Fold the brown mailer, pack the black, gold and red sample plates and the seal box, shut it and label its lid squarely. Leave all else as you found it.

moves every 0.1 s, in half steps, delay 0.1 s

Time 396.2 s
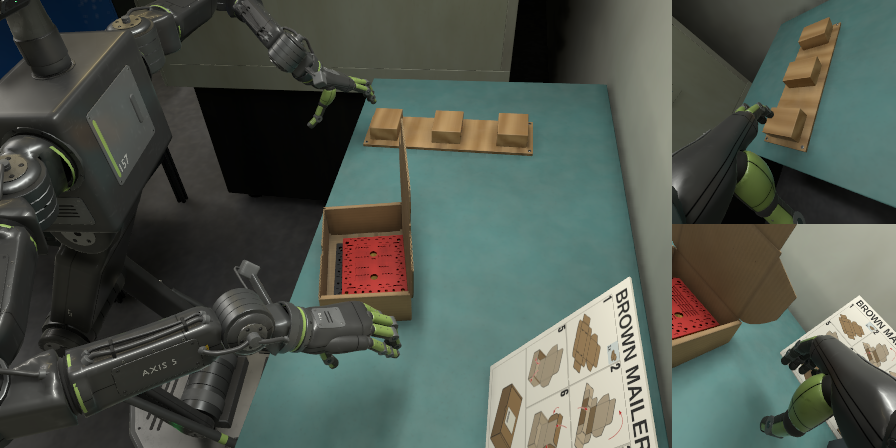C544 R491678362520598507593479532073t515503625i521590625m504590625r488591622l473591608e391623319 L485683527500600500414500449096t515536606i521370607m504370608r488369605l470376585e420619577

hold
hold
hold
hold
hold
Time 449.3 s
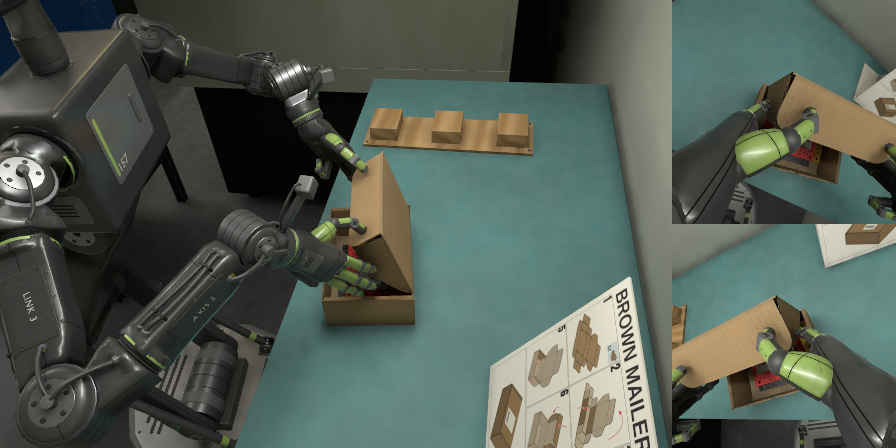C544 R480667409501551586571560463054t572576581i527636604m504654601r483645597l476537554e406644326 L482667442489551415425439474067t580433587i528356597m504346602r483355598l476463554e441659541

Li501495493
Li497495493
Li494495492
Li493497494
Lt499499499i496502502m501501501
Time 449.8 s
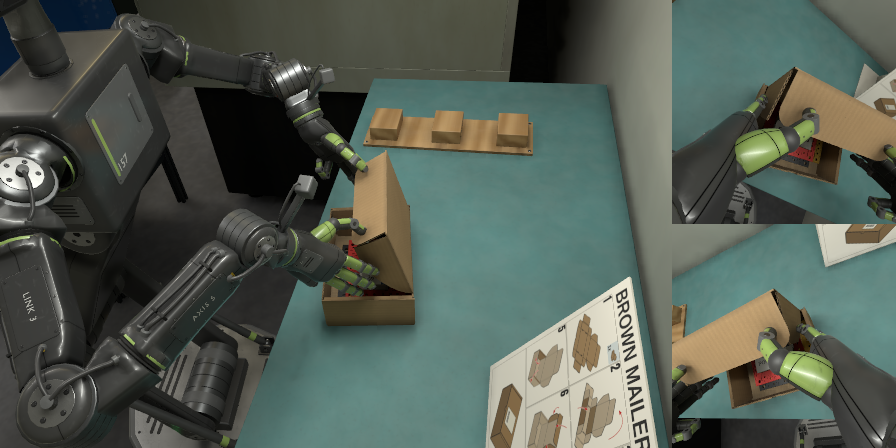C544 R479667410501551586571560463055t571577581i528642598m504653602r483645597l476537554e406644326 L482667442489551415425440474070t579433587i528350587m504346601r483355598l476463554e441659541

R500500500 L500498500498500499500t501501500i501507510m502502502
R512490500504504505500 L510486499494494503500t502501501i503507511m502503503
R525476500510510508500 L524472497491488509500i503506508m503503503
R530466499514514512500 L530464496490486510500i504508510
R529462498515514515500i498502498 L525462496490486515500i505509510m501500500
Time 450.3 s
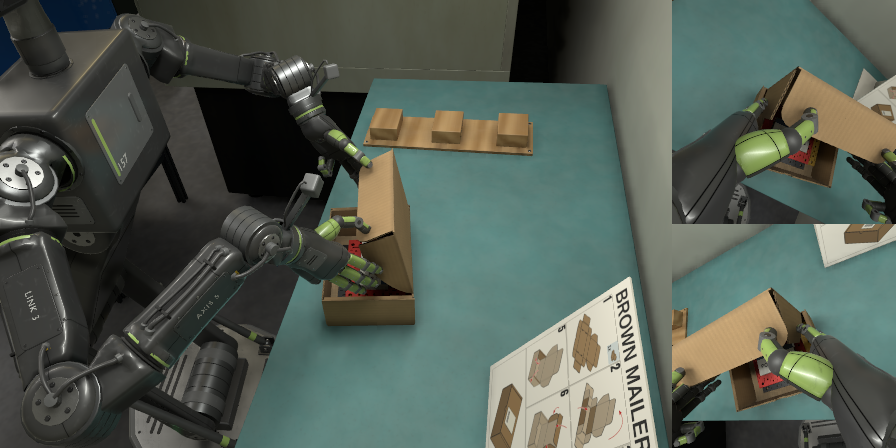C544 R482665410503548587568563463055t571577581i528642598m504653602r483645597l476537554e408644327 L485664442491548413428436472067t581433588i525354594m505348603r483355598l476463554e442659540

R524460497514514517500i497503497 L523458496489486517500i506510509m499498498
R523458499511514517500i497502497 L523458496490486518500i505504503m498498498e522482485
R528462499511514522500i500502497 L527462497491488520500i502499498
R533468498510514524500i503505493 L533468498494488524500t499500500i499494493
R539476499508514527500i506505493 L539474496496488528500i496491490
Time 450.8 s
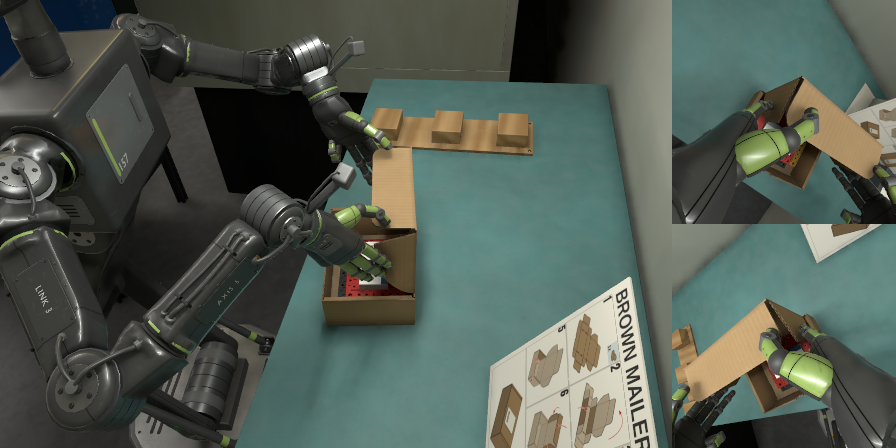C544 R490654409508539592552577463056t569578580i524645595m504654602r483645597l476537554e415641331 L493654441497539408444423470065t581434588i530360601m505347602r483355598l476463554e448655535

R544480499508512532500 L543480496497488530500i494492490
R544480499508512532500i500498503m501499502 L545482497496488532500t499500499i495496495
R541482500507512529500i498496506 L542482498497490530500i500503504m501501502
R524488502504506518500t499500501i498496506m502497504 L524486497498494520500i503503504m502502503
R507492504502502505500t499500501m502499501 Lt499499500i503504505m503504505
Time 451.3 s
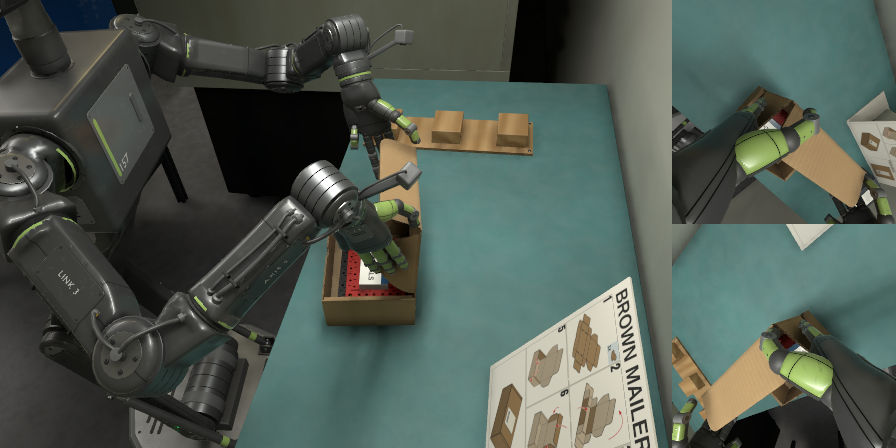C544 R502649408509535593523590464057t567579580i528647592m504655601r483645597l476537554e428637339 L505648440497535406472410467070t579433587i524352591m504345600r483355597l476463554e456649526

Rm502504495 Lt499499499i501503503m503504504
Rm502505492 Lt501500500m503502502
R497498501500500500500m501505492 Lt502501501m502501500
Ri500502496m499498502r499499502 Lt499503505i501501501m500501500
Rm498495506r499498502 Lt494504509i501501502m499502501
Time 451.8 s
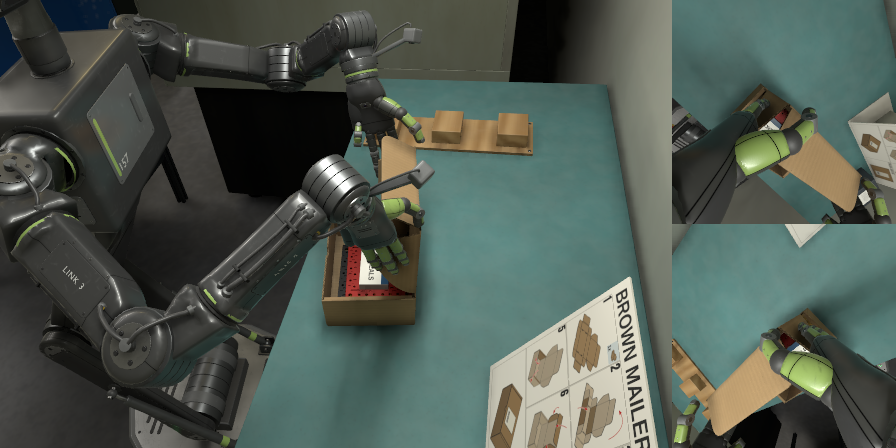C544 R503648409509535593520591464058t567579581i527645595m506659594r483646596l476537554e430636340 L506648440497535406475409467067t580433587i526356596m506346601r483355597l476463554e457648525

Ri500501498m499495507r499497503 Lt494504508i501502503m497502502
Ri500501499m499497504r500498501 Lt494503507i501503504m497502504
Rr501498502 Lt495502505m497504506
Ri500501499m500498502r502499501 Lt496501503
Ri500499501m500498503r502500500 Lt497500502i502503503m499503504
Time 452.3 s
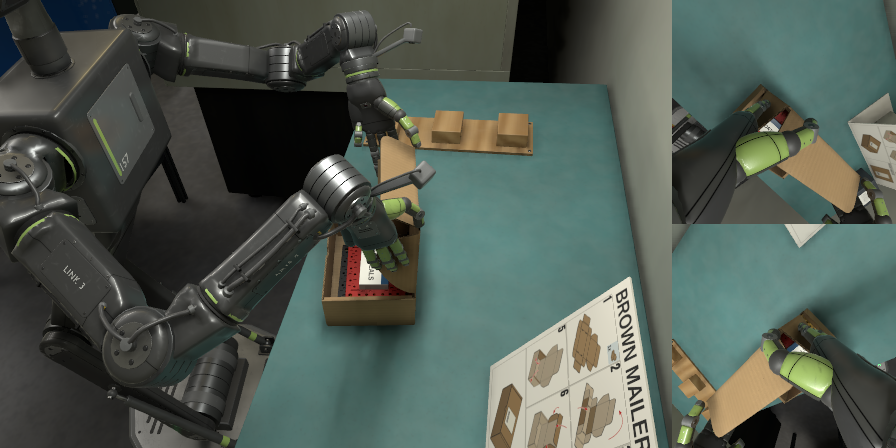C544 R503648409509535593520591464055t566580581i527646595m504654601r482644598l476537554e430636340 L506648440497535406475409467071t572439599i526357597m503347603r483355597l476463554e457648525

R497498501m500497504r502501499 Lt499500501i502502501m501501501
Ri500498501m500497504r501502498 Lt501501500i503500499m503496495
Ri500499501m500496504r499501499 Lt503502500i502499498m504494493
Lt504502500i501498497m505494492
Rm501497503 Li499499499m504495492
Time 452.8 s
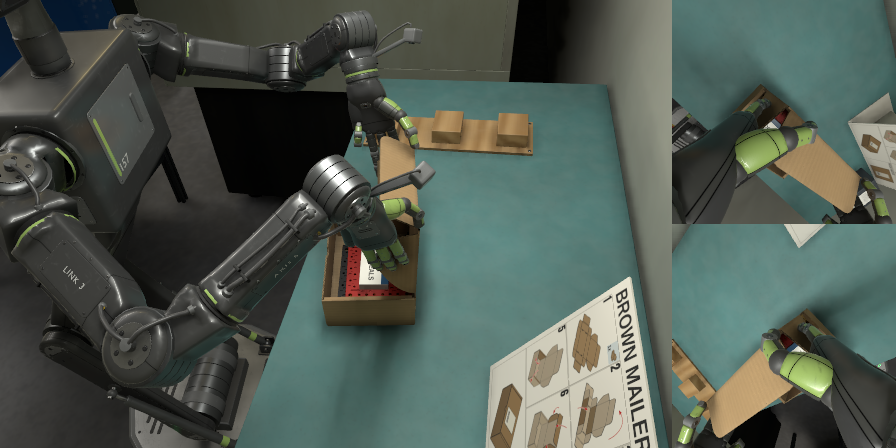C544 R503648408509535593520591464054t567579581i527644596m504653603r484645597l476537554e430636340 L506648440497535406475409467074t571440600i528357596m505345601r483355597l476463554e457648525

Rm501499502 Lt504502500i498500501m499499499
Rt502496506m501500501 Li497503505m497503504r499501501
Rt507485513m501500500 Lt503501499i497505506m497505506r499501500
Rt506485512m501503495 Li497506507r500500499
Rt502489510m501506492 L498498499t501499498i499506506m499502502r501500499
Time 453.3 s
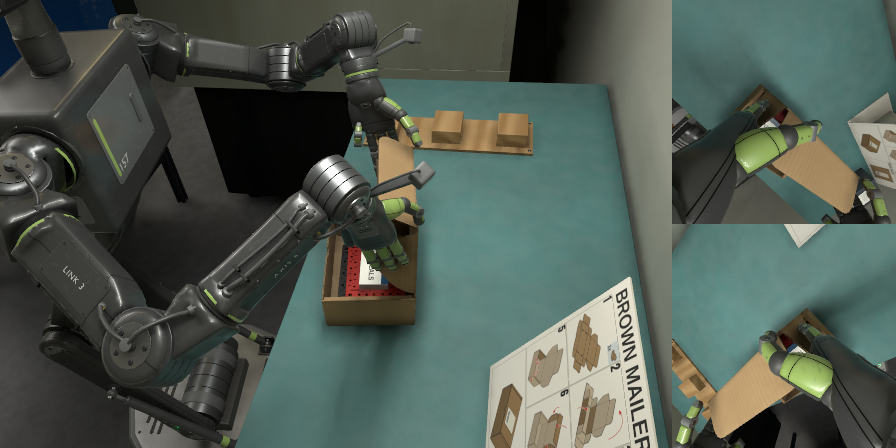C544 R503648408509535593520591464059t569574587i527644596m504653603r483645597l476537554e430636340 L506648440497535406475409467077t576442600i526356596m505345600r482355597l476463554e457648525

Rt498494506 Lt500498498i501505506m499502502r501500500
Rt496497505i500499501m501505492 Lt499497498i504505504m500501501
Rt496498504i500498502m500501499r500500501 Lt499497498i506503502
Rt497500502i500497503m499498503 Lt499497498i507498496
Ri500496504m499498503 Lt500498498i507499497
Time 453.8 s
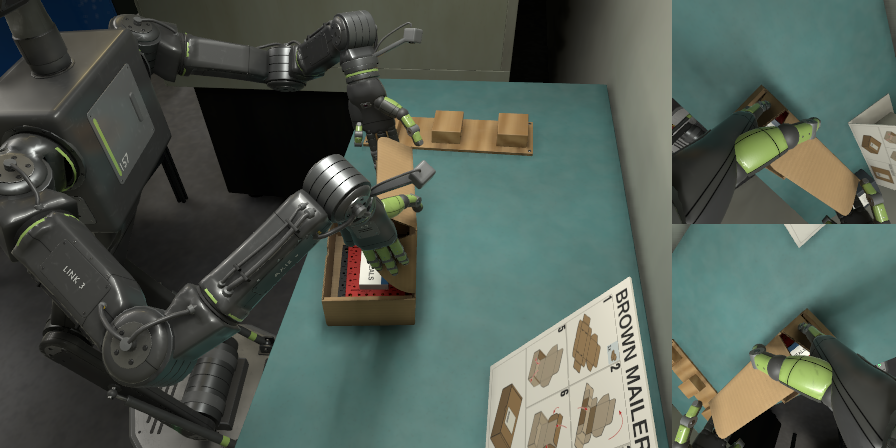C544 R503648409509535593520591464075t569561599i527644596m505658596r483646597l476537554e430636340 L506648440497535407475409466072t576440597i527358598m504347602r482355597l476463554e457648525

Rt502500500i500496504m499497504 Li504498497
Rt503499500i500497504r500501499 Lt501499498i498499500m500502503
Rt504498500m500498502 Li492503505m500504506
Rt504497500i501498503m500498501 Lt501500499i494501503m500506508
Rt504497500m500499501 Lt501500499i497501502m501507508
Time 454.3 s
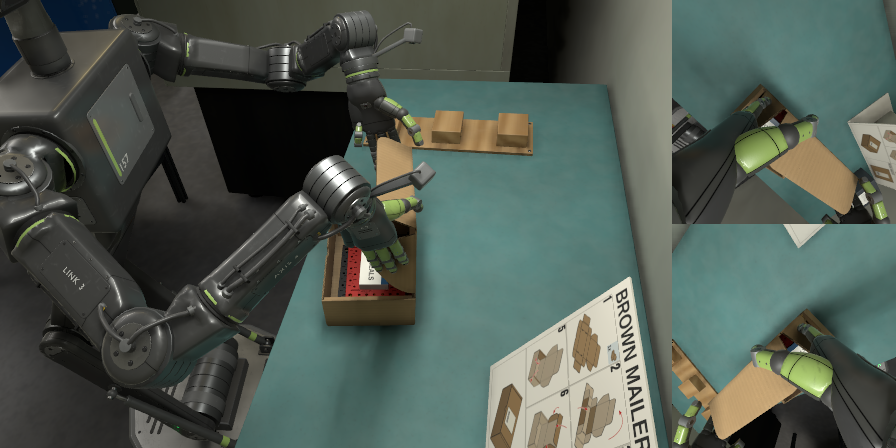C544 R503648408509535593520591464073t570561600i526643597m504655601r483646597l476537554e430636340 L506648440497535406475409467071t577437594i529356595m504346601r482355597l476463554e457648525

Rt504498500i501498502m500499501 Lt499500500i499501501m502504504
Rt503498500m501498502 Lt497500501i500501500m503497496
Rt503499499i501499500m500499501 Lt496500502m503495492
R503504504501498503500m500499502 L502504501498502504500t495501503i501500499m503495492
R512516507500496512500t501501499 L512516500500504512500t495501503i502501501m501497494
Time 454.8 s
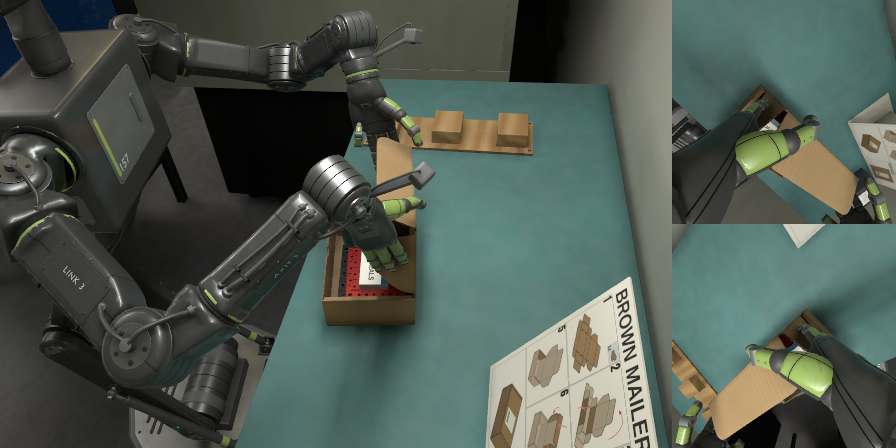C544 R503648408509535593520591464076t576557600i527643597m504653601r483646596l476537554e430636340 L506648440497535406475409467071t574437595i526356596m505345600r482355597l476463554e457648525

R514526508501496514500t500502498i501500500 L513526501501504514500t496501504i502502503m499500501r500500501
R502530508501496507500t500503498m500497503 L503532499501504507500t497501502i502503504m498503504r500502503
R484528507501494498500t499503498i500499502m501499501 L484528500499506497500t498501502i501504506m498504506r500503504
R467518507501494489500t499503498i500497505m501501498 L465516501498504487500t500502501i500504505
R457510508501496482500i499495507m501502497 L456510501496502482500t502501500i498504505r500501502
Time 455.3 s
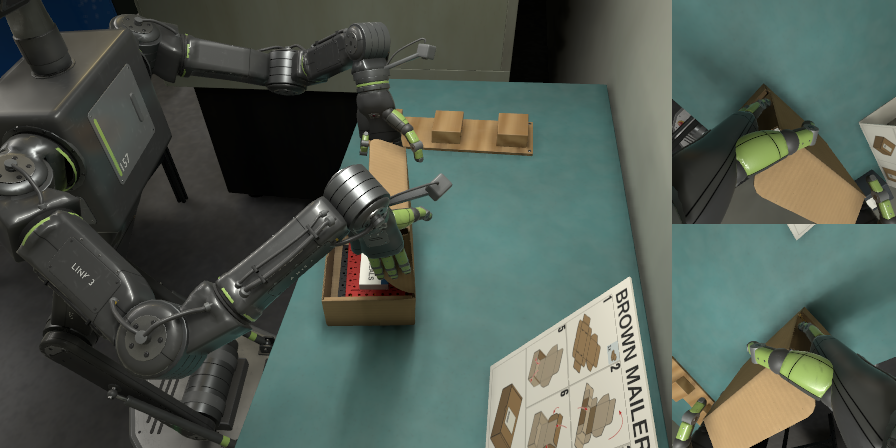C544 R504655409504536593515592464074t577560597i527645595m504653603r483646596l476537554e432637343 L507654440491536407480408466072t568438599i528356597m505346600r482356599l476463554e457649523

R455512507500498479500t500502498i498493508m500502496e458516465 L454510500497502480500t503501500i496504504r500499500
R458514506501498478500m500499500 L457512499495502479500t503501500i495503503r499498498
R461514508502498476500t501500499i499497503m499499502 L460514498495502477500t503501500i494500499r500498497
R460516510502498476500t501500499i499498501 L461516501495502477500t503501500i494500499m500501502r499495493
R463518509502498476500t500499500i498499501 L461518501496502477500t503501500r500497496
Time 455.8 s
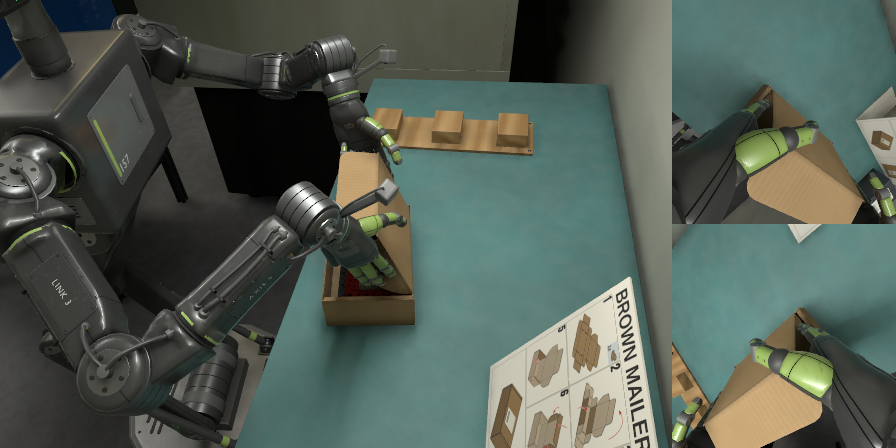C544 R495659410510537592533586462071t576563595i527644596m505654600r483646596l476537554e420642334 L497658441497537407461414467074t572440600i525356596m505346601r482355598l476463554e449656532

R471514507502498480500t498500501i497496504m500499501 L470514501496500482500t503501500i501502502m499503504
R484506505t497500502i497495506 L484506500496500491500t507509500i506503503m498504505
Rt499498501i498492508 Lt508514500i510503504m497504504r500499498
Rt505491500i500492509 Lt507513500i511504504m497500499
Rt507485501i501492509 Lt499500501i509505505m498495492
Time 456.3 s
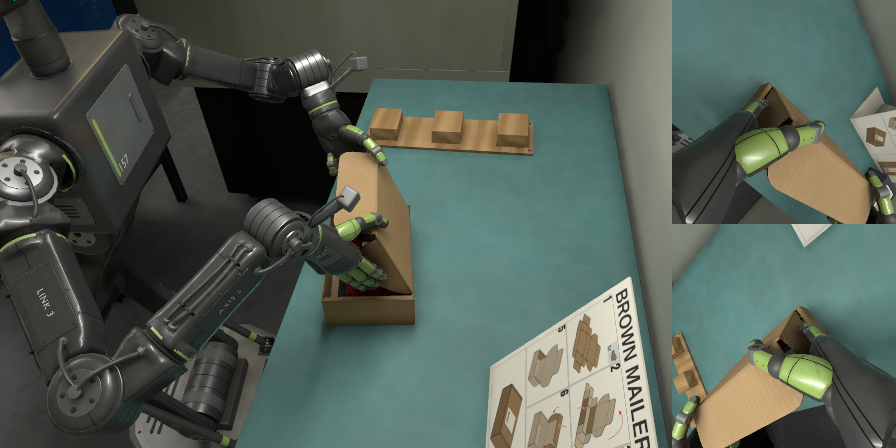C544 R489662410514535592545581462071t575562595i525644596m504653602r483646596l476537554e413644330 L492661441501535406450419469081t580449600i527357596m504348604r482354597l476463554e444661536

Rt506485501i502494507 Lt494491501i504503504m500496494r500497496
Rt505485501i502497503 Lt493489500i498503504m502499499
Rt500499500i501501499 Lt495493500i491503504m502502503
R500496504t491511502i500503496 L500498500t499499500i487503503m502502503r500498497
R513486501502500513500t488516502i499505493 L513490498499502513500t502504500i486503501
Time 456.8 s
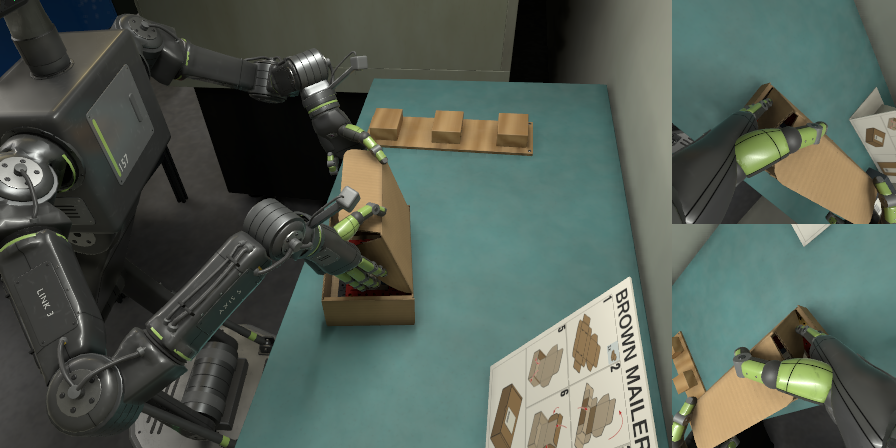C544 R489662410514535593545581462089t584543596i528641600m504653602r483646596l476537554e413644330 L492661441502535406450419469082t580448600i530357597m504345600r482354597l476463554e444661536

R531476494502500529500t489513502i499505493 L530478496501502530500t504510501i490501499m500501501
R543472492501500535500t494513497 L541470495501500535500t502506501i499500499
R547472494502498533500t498508496i500499501 L546470496502500533500t496494500i509499500
R546474496501500530500t502500499i500497504m502499502 L545472497501500530500t493488499i514500501m502501502
R542478498502500526500t505490502i500497505m503498503 L542476498502502526500t493488498i514501502
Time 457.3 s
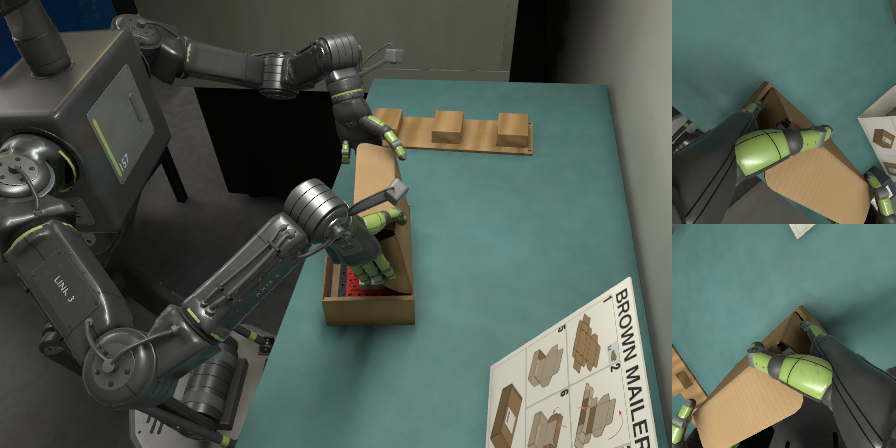C544 R498656409505536593524590464073t573562596i526647592m503654601r483646596l476537554e425640337 L500656440493536407471410467087t581453601i520356595m503346601r483355598l476463554e453654528

R521492500499494513500t505490501m503497504 L522492498500508512500t495491498i514504504m503503504
R495510502498486499500t499498502i500498503m503497503 L496510500501514498500t496495499i510505505m503503504
R476520503498484487500t494504502i501499500m502500499 L475522500501516487500t499499499i503506507m502503504
R467522502497484480500t493506502i502503495m500504494 L466524500500516479500t505508500i493506507m500502502e482518524
R464524503496486475500t497503500m497503494 L463526500500514475500t505507500i486502503m498498497
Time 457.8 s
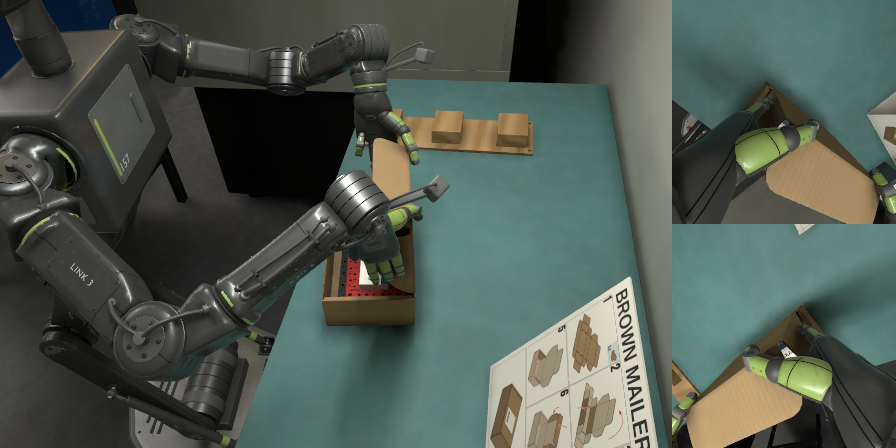C544 R501657409495537593520591464077t575556598i526645596m507652603r483646596l476537554e431638342 L503656441483537409476409467073t573440599i536356595m506348604r483355598l476463554e456650524

R465526501497488473500t503498499i502499500m498500500 L462528499499514472500t499498499i486499498m496494492
R466524500497490473500t502500499i501495506m497497505 L463528498498512471500t496493499i486499497m496494492
R467522502497492473500t502495501i500491511m498495508 L463526500498510471500m497494492
R469522503498494471500t503491502i499493509m499494508 L467524502499508472500t498497500i500502502m500494492
R470522504498494471500t505486502i498494508m501497504 L470524504499506472500t500501500i512504505m503494492
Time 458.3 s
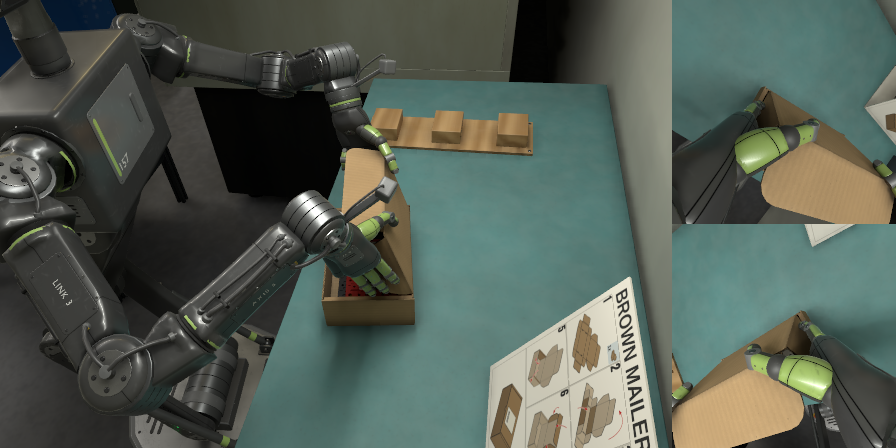C544 R492664408496543590545581463078t575557598i528645594m503654602r483646596l476537554e420643335 L495663441484543411450419470074t574440598i516355593m501345601r483355598l476463554e449656532

R471522507497492473500t505485501i498494507m501501498 L472522505499506472500t505510502i513506508m504496494
R476522507497492476500t504488501i498494507m501504495 L476522503499506472500t507514502i513508510m502502503
R483514506500494484500t497506501m501505494 L484512500499506481500t506514502i513507508m500504505
Rt493514501m501506493 L492502498t506514501i513508508
Ri501497503 Lt506515501i512507506m500503504
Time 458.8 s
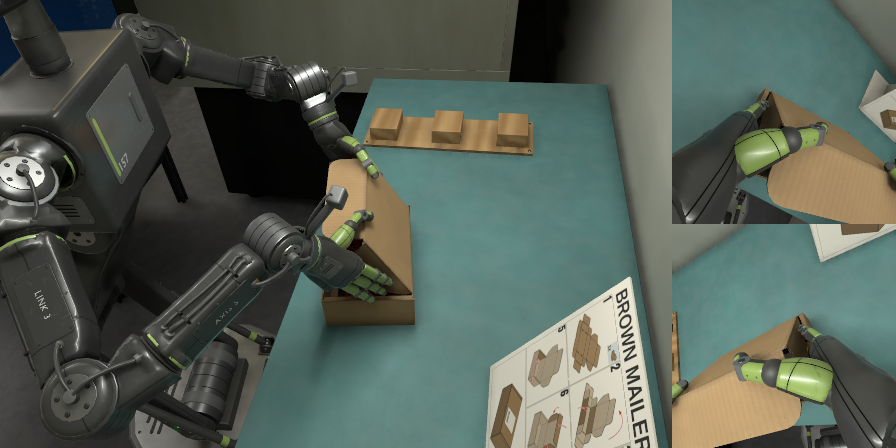C544 R486669408502547588564567462092t581541600i526643597m504652604r483646596l476537554e410646329 L489670442490548413432433471087t581452599i526357598m505343598r483355598l476463554e442661539

R497502505502498501500i504501499m500501498
Ri507503495 Lt501478490i495499498
Ri509503494m500498502 Lt500475490i490497495
R489506503497496496500 L492498498500508491500t497477491i487496494m500500499
R481510501492492489500 L485508503506514485500t495488495i490500499
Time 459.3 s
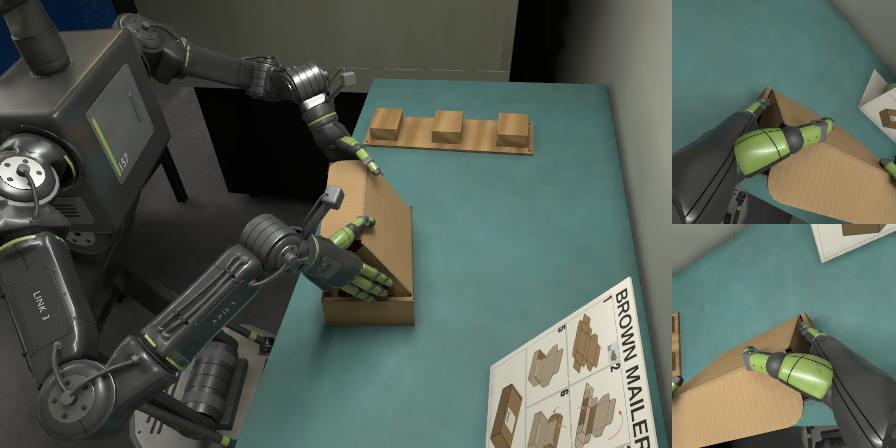C544 R486670409502547588565566463083t577552600i527647593m505654601r483646596l476537554e409646329 L489670442490547412431433472080t588446592i526355594m504346602r483355598l476463554e442661539

R479514493488492484500 L484514516511510481500i497503504m500499498
R480518482487498482500 L486516526511504481500i505503504m500501501
R480522478488502484500i494501499 L485520528510500482500i508502503
R478524481491502488500i494501500 L483522523508498486500
R476526489494502490500e473496487 L481526514504496489500
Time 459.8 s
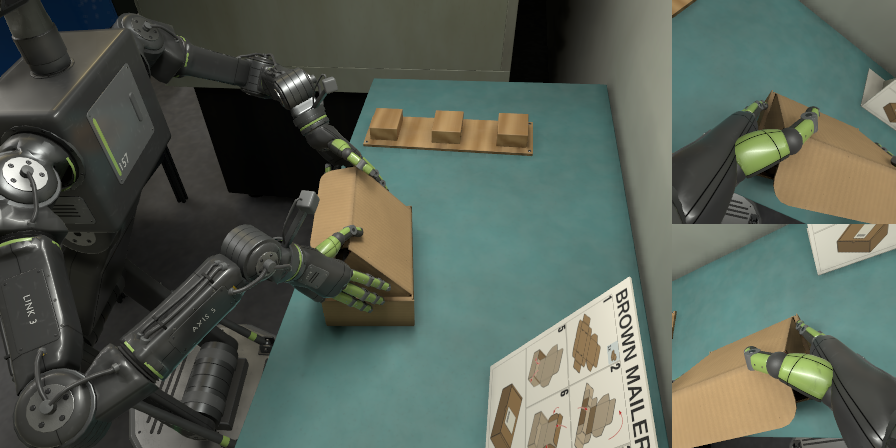C544 R482675405507556583574553458081t576554600i531646594m505653602r483646596l476537554e403646326 L485674446493556417420447471067t583434587i523357596m504346601r483355598l476463554e437661544

R477530496496504491500i499499502 L478530506503496490500i501500500
R478534499498504492500i500497503 L477534504503496490500i501500500
R478536499499502490500 L477534504500498491500
R479536500499502490500i500501498 L480534503499500490500e472512514
R481536501500502488500 L483534502500500488500e471512511
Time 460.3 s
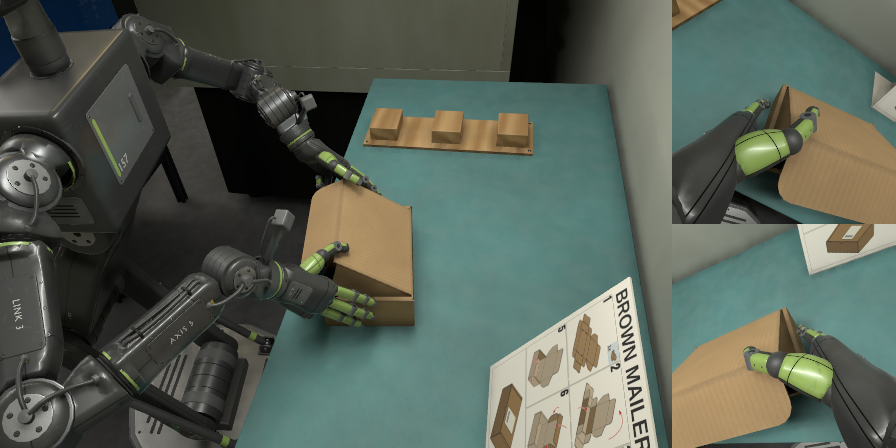C544 R476683404514558580577544455080t577553600i527642599m505653602r483646596l476537554e395647323 L480683449501558419416456468067t583434587i527357597m504347602r483355598l476463554e430666547

R483538502500500488500i501505494 L483536502500500488500e468516508
R485538503500500488500 L483538502500500488500e467516507
R489524503i500502497 L488524500498500492500e479512505
R495508502i500499500 L495508502
Ri500498502
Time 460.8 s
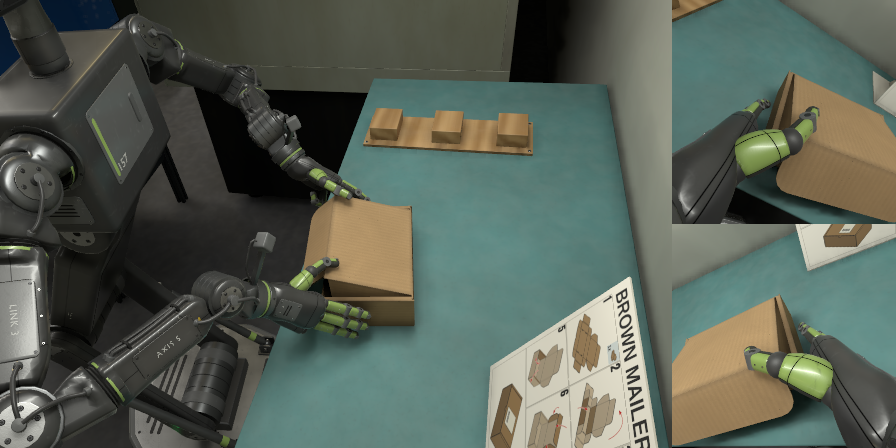C544 R473693404520557580581536454081t576554600i527646595m505653602r483646596l476537554e389651324 L477692449506557418412464468067t583434587i527357597m504347602r483355598l476463554e422669550

hold
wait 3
L500496500
hold
L500498500
hold
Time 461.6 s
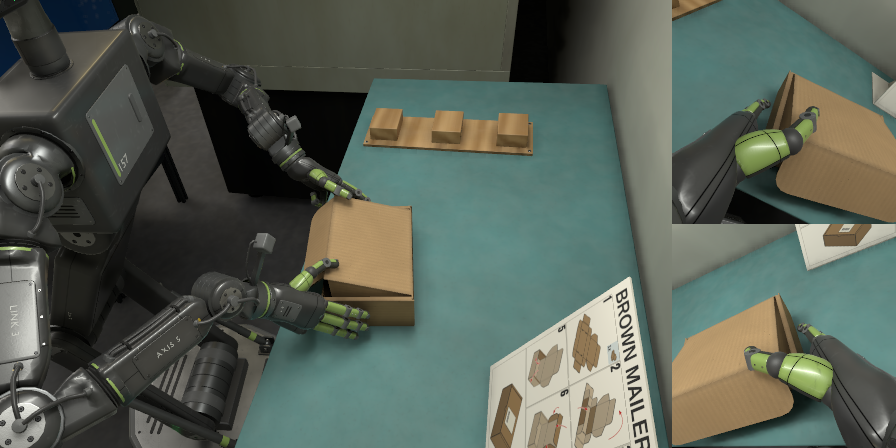C544 R473693404520557580581536454080t576554600i527644596m505653602r483646596l476537554e389651324 L477692449506557418412464468067t583434587i527357597m504347602r483355598l476463554e422669550

hold
R500474484t492487511i496473522m499463522r504461524l501495518 L502474517t495516514i496529522m500540523r503535522l501505519
R501448464t475469521i494450529m499441523r505449525l500507545 L507448536t478541531i494542529m500542523r505540524l499491545
R500438450t451456523l497540553 L509438550t448565534i495529520r504527515l496451551
R497436443498498499500t448461513i498474508r501481503l498562532 L509442558502502496500t440560520i498514507m500515503r502510504l497432528
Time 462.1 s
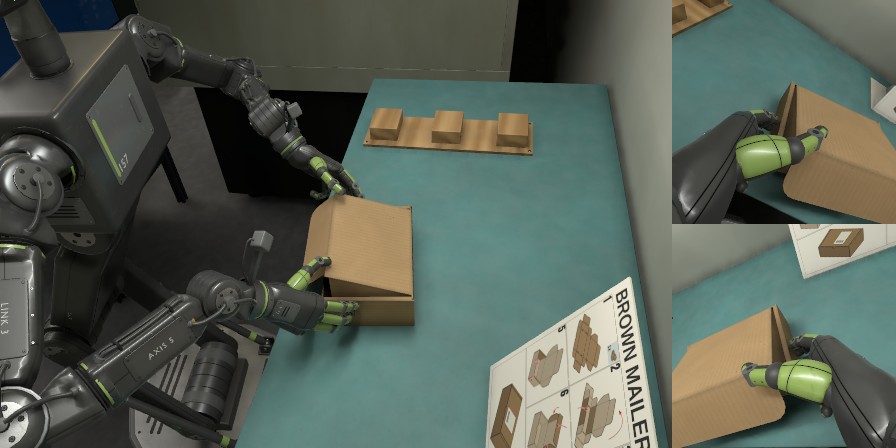C544 R473686399520557579581536454060t560533616i522609622m504607625r487604621l473535589e388646321 L478686454506557418412464468061t571462611i522388621m504384624r487389620l473464590e423666553

R494428449494494499500t464471503i499490501r500494500 L518456554506514489500t454538505l499445501
R493418459488488500500t484483499i500498500m500499500r500496500 L532470545511530481500t479517498r500503501
R497414476485484503500t496510501i500491501m500494500 L548484533515542472500t493506498l500491496
R501414489482482504500t499501499i500499500m500496500r500498500 L559492521517548466500
R507420504482480504500t500500499 L569496508518552464500
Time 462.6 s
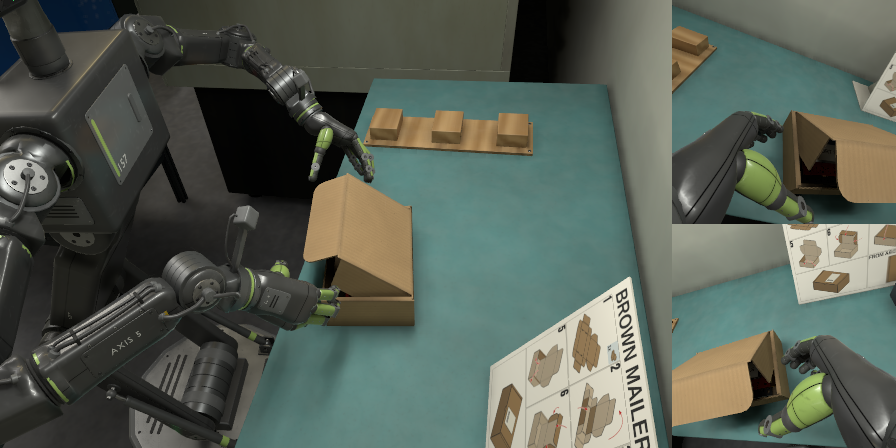C544 R472666388512565575585533458071t515504626i521588626m504592625r487592621l473589609e383630316 L487677465497564424402482489096t516512623i521395624m504393625r487393622l473399604e423651564

R513430514483480502500t500497499 L575498500519552462500
R519440524483482502500t500512500i500494500m500496500 L577498490518550460500
R524446531484484500500t500502499i500500501m501500500e579504523 L578498483518548460500
R531452540484484500500t500499499i500502500m500501500 L578500475520548461500
R537458545483484502500 L578500466520550459500
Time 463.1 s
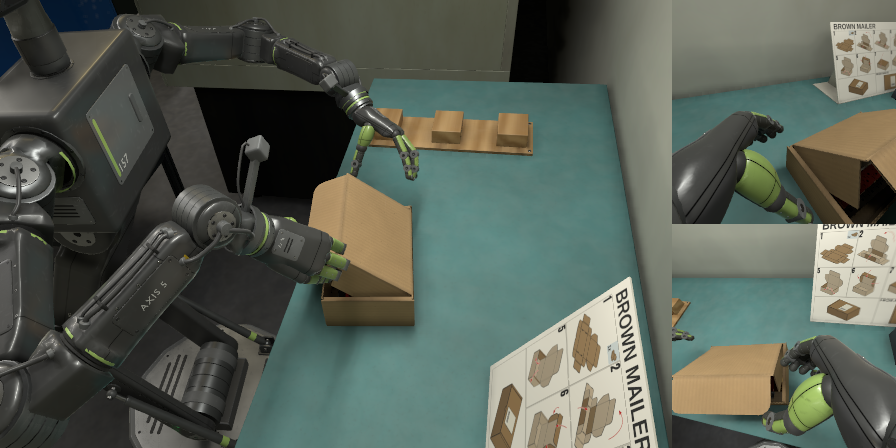C544 R477649393498576565590529468067t515507624i521589626m504589625r487591621l473589609e399631319 L508677464489579440408514535096t515512623i521395624m504393625r487393622l472397603e436646558

R538464551483484502500t500498500 L573500458522550460500
R541468554481484501500 L569500454521550461500
R540474556480482503500 L556500449521552461500
R539478558477482504500 L545504443522554464500
R534484558476480507500 L531508439521556466500
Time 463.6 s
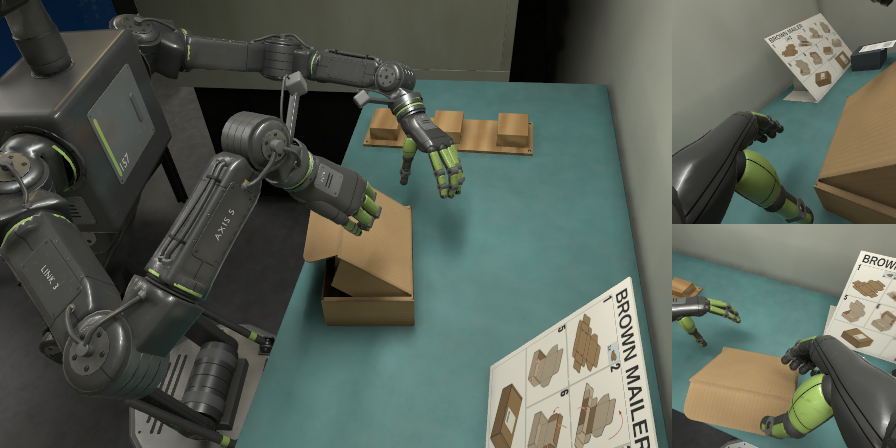C544 R488641406486586549594527479073t515503624i521591625m504591625r487591621l473589609e424628333 L527679452494592461444530577096t515512623i521395624m504393625r487393622l472397603e453647535

R531494556474478511500 L515518435518556467500
R524510556470476518500 L496538432512556466500
R517526555469476524500 L480554432507554467500
R507536550475480525500 L471564441500544470500
R500540537482486524500 L470566456495532477500
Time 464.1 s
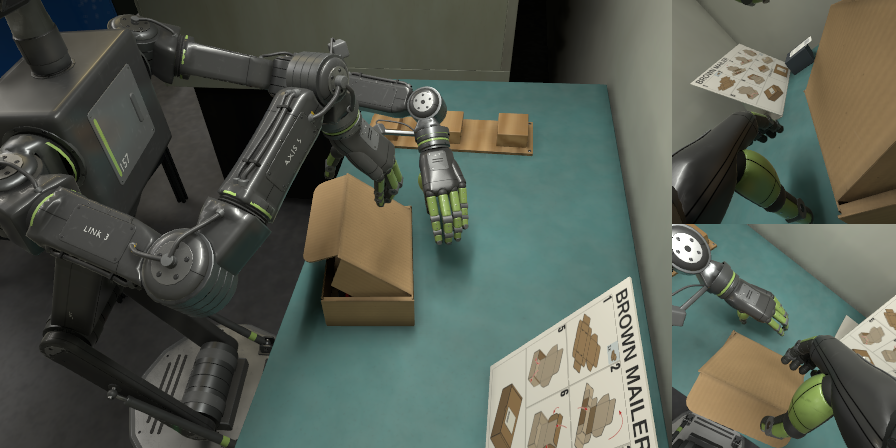C544 R494645420463591520591539491073t515503624i521591625m504591625r487591621l473589609e444620355 L529689434506596471500529596096t515512623i521395624m504393625r487393622l472397603e462644506

R497526521490492515500 L470550476494516485500
L474528493
L483510502
L490502501500500500500
hold
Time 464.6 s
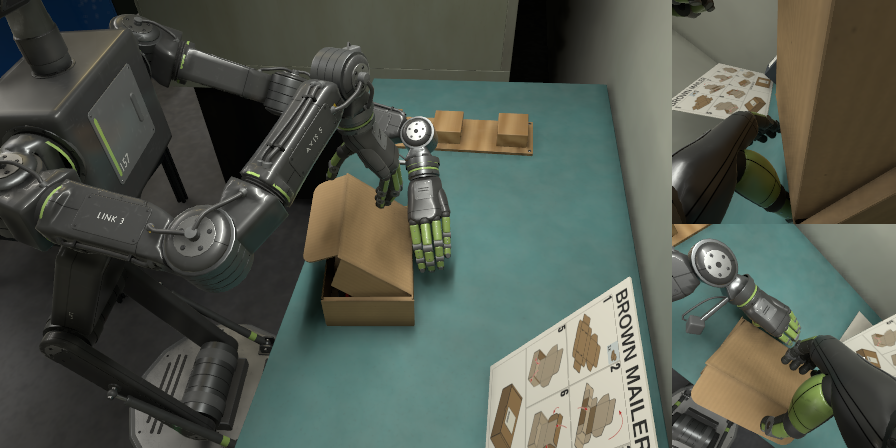C544 R494649424454588513588547493073t515503624i521591625m504591625r487591621l473589609e448619363 L523699429511594468512531594096t515512623i521395624m504393625r487393622l472397603e459651502

L497496501
hold
hold
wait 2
L495496502
hold
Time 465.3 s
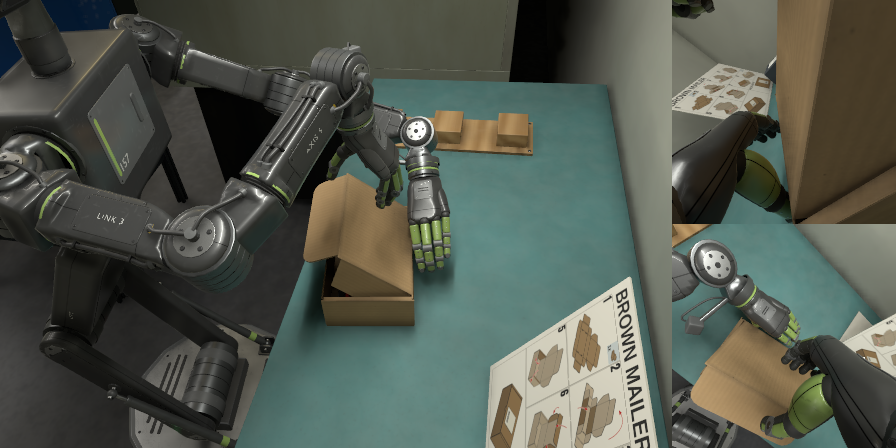C544 R494649424454588513588547493073t515503624i521591625m504591625r487591621l473589609e448619363 L523699429511594468512531594096t515512623i521395624m504393625r487393622l472397603e459651502

hold
hold
hold
R497498501
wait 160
R483522502498500487500
R469548503497500476500e480528462
R461558504499500470500
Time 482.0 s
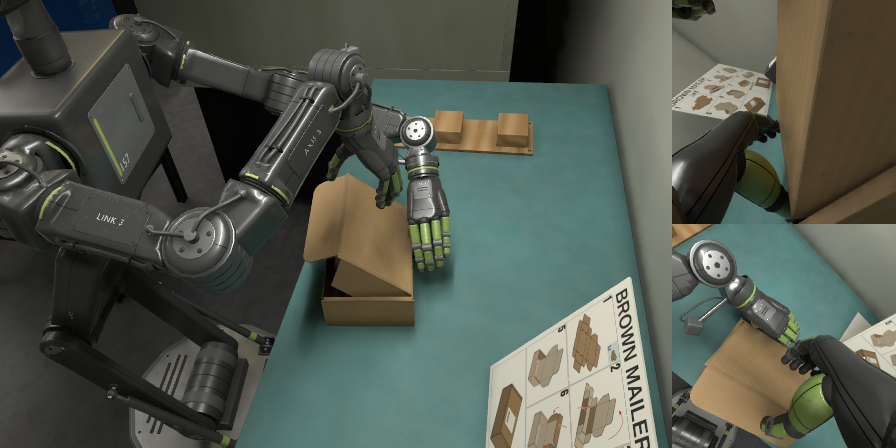C544 R493651424457590512590544492073t515503624i521591625m504591625r487591621l473589609e447621362 L523699430511594468512531594096t515512623i521395624m504393625r487393622l472397603e459651502

R462554502499500470500
R469552503498500467500
R477550504497498464500
R487548502498498462500
R496544503499500465500
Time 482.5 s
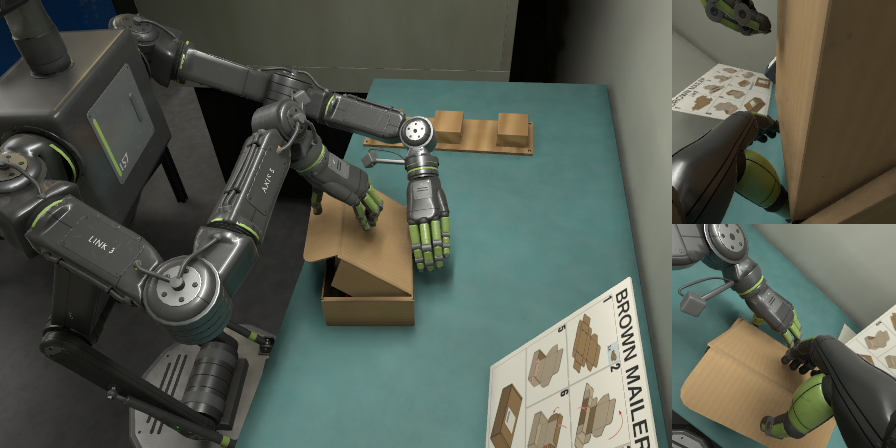C544 R486667424487599509599514491073t515503624i521591625m504591625r487591621l473589609e440630352 L523699429511594468512531594096t515512623i521395624m504393625r487393622l472397603e459651502

R508540502499500477500
R521538500500500488500
R529530498499500497500
R528524499500500504500t501504501
R519522499499500502500
